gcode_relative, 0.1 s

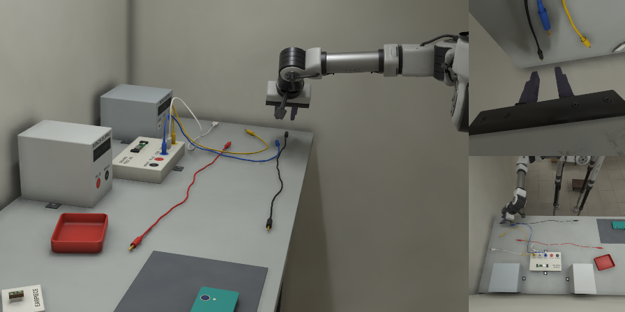R 707 -468 73, 20 -64 -75, 95 30 0, 30. Camera 303 1064 524, 31 -89 -34, -93 -35 6

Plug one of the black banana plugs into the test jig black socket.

G91 G1 X-2.3 Y-4.0 Z-1.6 A0.1 B0.1 C-1.1 S29.7
